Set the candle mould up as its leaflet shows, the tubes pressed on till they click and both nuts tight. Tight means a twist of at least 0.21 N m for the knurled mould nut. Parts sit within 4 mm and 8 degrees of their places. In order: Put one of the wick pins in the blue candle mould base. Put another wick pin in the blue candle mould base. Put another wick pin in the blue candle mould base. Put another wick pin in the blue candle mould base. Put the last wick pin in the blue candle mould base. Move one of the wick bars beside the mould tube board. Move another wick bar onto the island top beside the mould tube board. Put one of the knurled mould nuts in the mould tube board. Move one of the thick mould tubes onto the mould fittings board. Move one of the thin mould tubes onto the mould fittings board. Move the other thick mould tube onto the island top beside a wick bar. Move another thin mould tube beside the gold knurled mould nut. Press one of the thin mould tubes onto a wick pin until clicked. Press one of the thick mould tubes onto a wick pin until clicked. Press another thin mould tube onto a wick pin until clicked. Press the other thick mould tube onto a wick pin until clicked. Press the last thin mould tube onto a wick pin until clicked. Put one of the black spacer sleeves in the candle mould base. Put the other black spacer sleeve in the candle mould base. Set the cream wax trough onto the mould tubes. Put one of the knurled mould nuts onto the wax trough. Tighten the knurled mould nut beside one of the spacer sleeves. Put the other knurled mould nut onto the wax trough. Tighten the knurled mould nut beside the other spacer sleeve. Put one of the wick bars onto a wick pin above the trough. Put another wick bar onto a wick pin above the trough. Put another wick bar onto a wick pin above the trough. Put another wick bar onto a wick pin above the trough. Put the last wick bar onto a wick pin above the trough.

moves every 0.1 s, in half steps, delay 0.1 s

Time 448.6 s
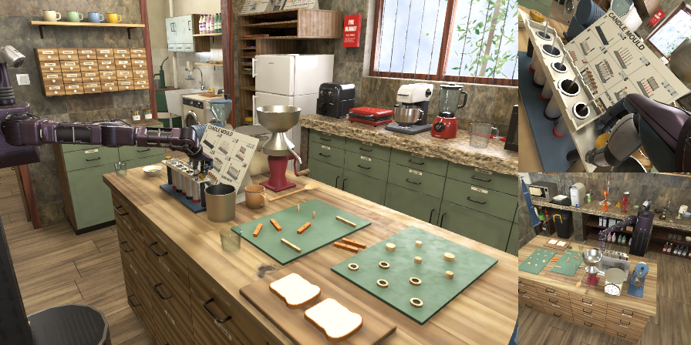C519 R441619595499600501546500589027t513505604i520545606m505545605r492534556l482533550e367571571

Rt501516499i499495498m500496498r500500499l500500499
Rt501526496i497490495m499491495r500500497l500500498
Rt502531492i496487493m499487493
Rt501527493i497490496l501500498
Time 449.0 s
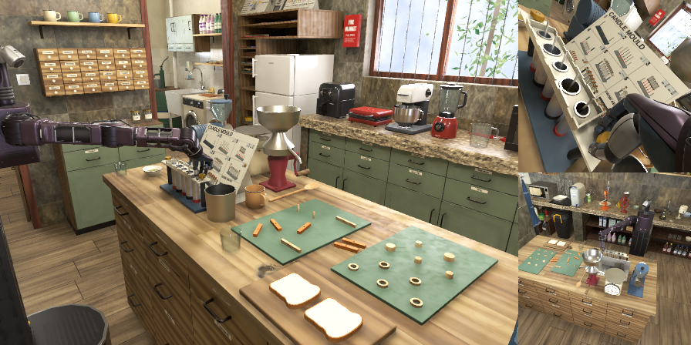C519 R440619595499600500546500589010t514516604i518536603m505542604r492534554l482533549e367571571

Rt501525493m499487493r500500498l501500498
R504496500500504500500t500524492i497494497m499486493r500500498e502494464
R504494492500510498500t500525491i497495497m499484493r500500498l500500498e507488412
R503492482500516498500r499500498l500500498
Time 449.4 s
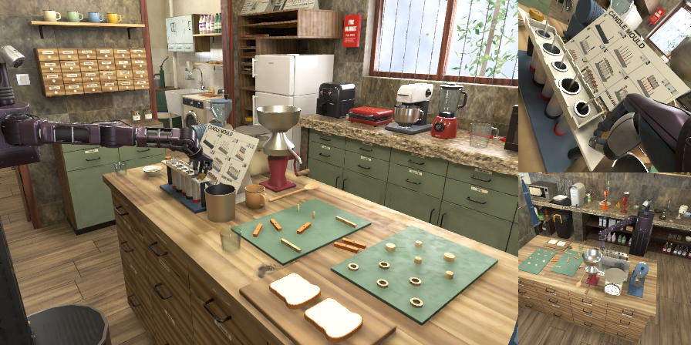C519 R441620595498600500547501588002t518521604i518532602m505540604r492534552l483533547e367571570

R505490474502520496500
R508492470502524498500r500500498l500500498
R508492472500532498500t496519493r500501498
R507494474498540498500
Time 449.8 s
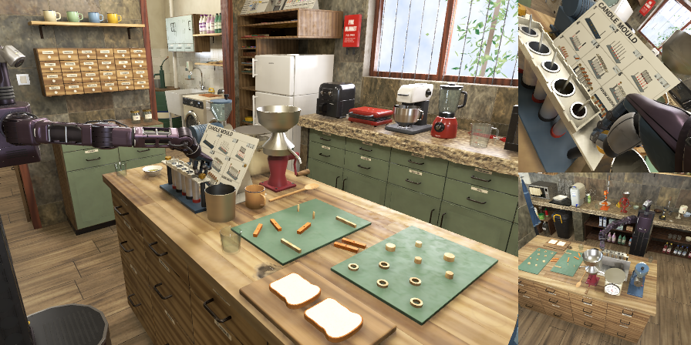C519 R441619594499600501558500582000t519528602i519535603m506542607r492533549l482533545e367568555

R505494474500544498500m497483490l500501499
R505496474500538498500r500501499
R505496474500524498500i495491495
Rr500501499l500501499
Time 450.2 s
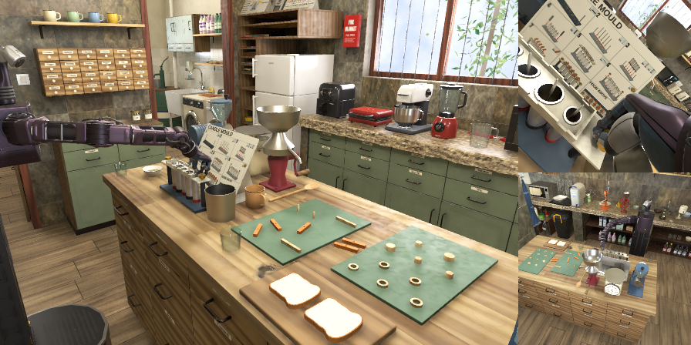C519 R441618594500600501576500565000t517531602i520537604m507544608r492535548l482534544e366565547

hold
Rr499501499
R498498494500500500500
Rt498514494i495488494
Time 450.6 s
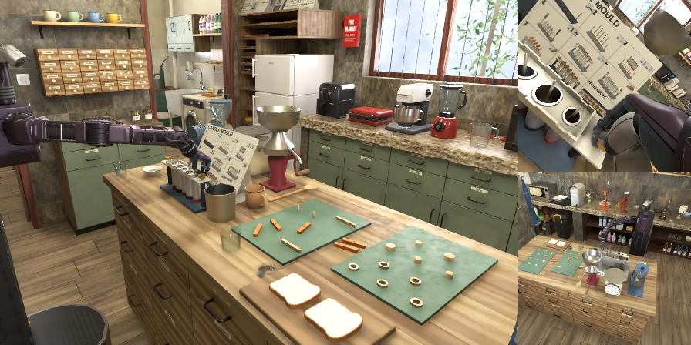C519 R441618594500600501577500564000t518531602i520538604m507544608r491536547l482535543e366564547

hold
hold
hold
R496496500500500500500
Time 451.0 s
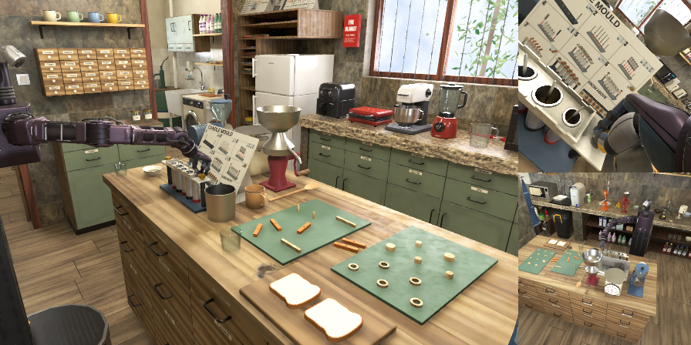C519 R441619595499600501577500564000t517531602i519538604m506543608r491536547l482535543e366565547

hold
Rt498514494i496489494
R494496496
Rt499513493i496490494
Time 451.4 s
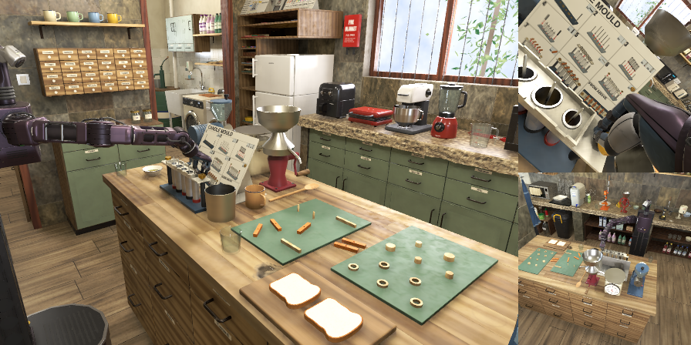C519 R441619595499600501577500564000t516531602i519538604m506541607r491536547l482535543e366565548

R494496500
Rt499511494i496491495
Rt499512494
Ri496492496
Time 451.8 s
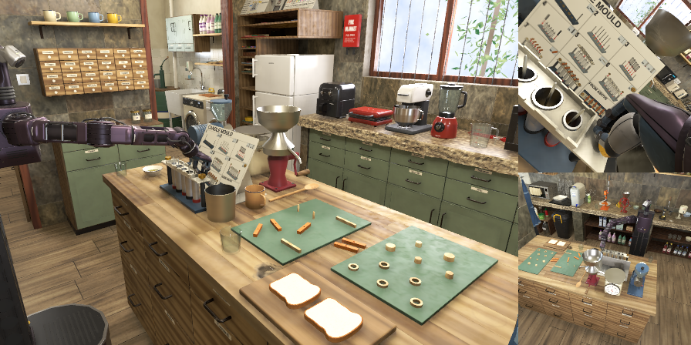C519 R441619596499600501577500564000t515533600i521537604m506539606r491536547l482535543e366565548

hold
Rt499509495i496494497m498489492
Rt498500499i502502500m499500496r500499503l500500501
Rt497487502i504519503m501515500r501498507l501498505
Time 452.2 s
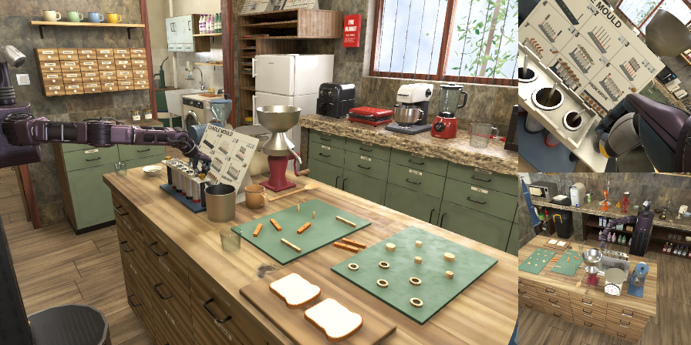C519 R441619596499600501577500564000t514533600i517540604m505538606r491536547l482535543e366565548

Rt497481504i504524503m501524502r500499505
Rt497481504i501520501m500521500l500499503
Rt498487502m499511499r500500502l500500501
Rt500497501i499502499m499502499l500500501
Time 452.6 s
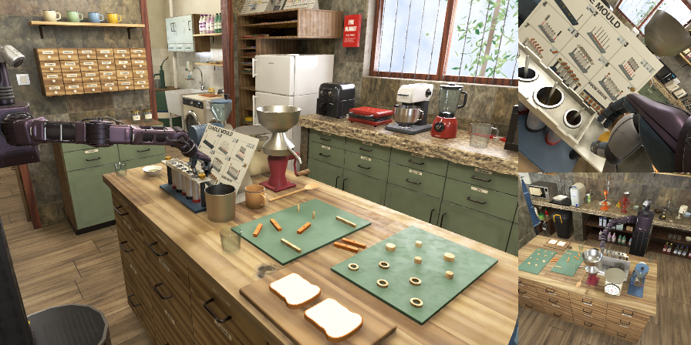C519 R441618595499600501577500564034t512515603i521562607m506561606r491534552l482533547e366565548

Rt500501500
R498496494500496498500t500503500r500500502l500500501
R503496478498484498500t500503500l500500501
R506496468498470498500i500499500l500500501
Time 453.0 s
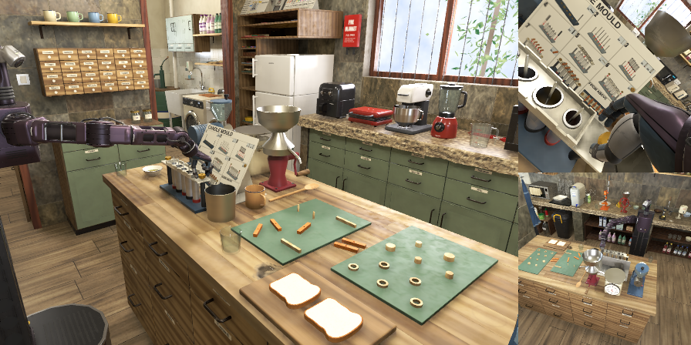C519 R441618595500600501576500566035t512515604i520563606m505561605r492534555l482533548e366565548

R503496476498458500500t501502501
R500498492500452500500i500499499
R496498502500458500500i500499499l501500501
R492500504500474500500t500501500e502512582
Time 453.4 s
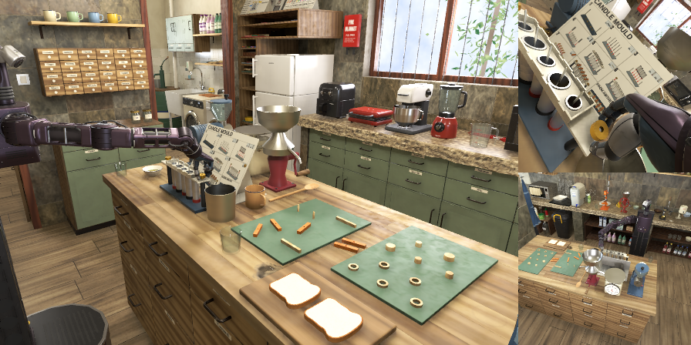C519 R443618591500600500555500584032t513517604i520562606m505561605r492534555l482533549e367568554

Re500504540
hold
hold
hold
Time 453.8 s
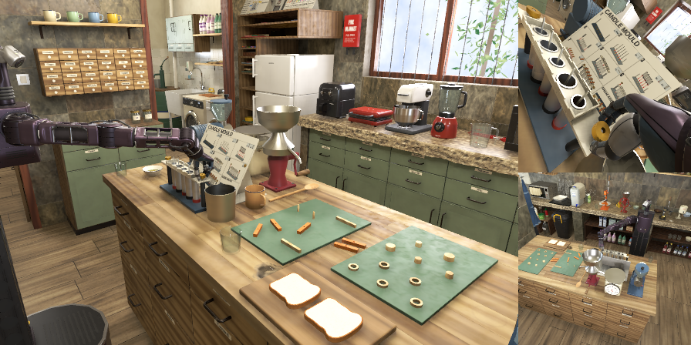C519 R442618591500600500548500587031t513518604i520561605m505561605r492534556l482533550e367570565

hold
hold
Rt500505500i500495500m500495500
hold
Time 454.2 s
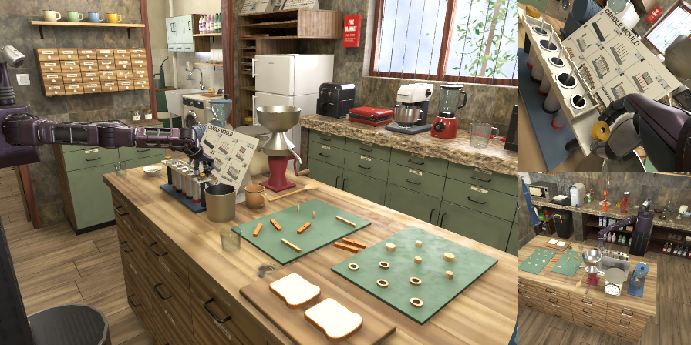C519 R442618591500600500549500587031t513518604i520561605m505561605r492534556l482533550e367570565

Ri500495500m500495500
Rt500499500i500495500m500495500
Ri500499500m500495500
Rm500495500
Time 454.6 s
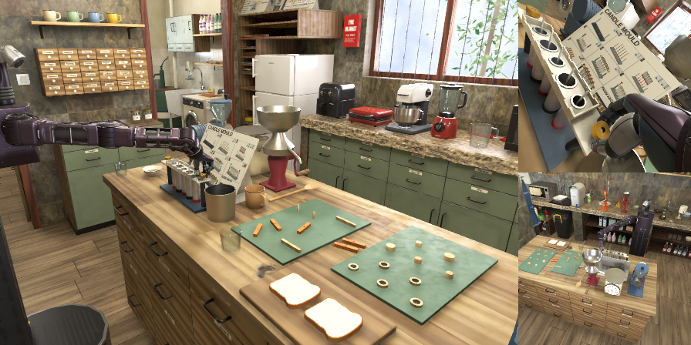C519 R442618591500600500549500587023t513520605i520556606m505555606r492534556l482533550e367570565

Rt500506499i499497499m500498499
Rt501514497i499493498m500495497r500500498l500500498
Rm500495497
Rt501515496i499492498m500493497r500500497
R498496502500506498500t501517495i499490497m500492496l500500498e502496468
R498494504500518498500t502518494r500500498
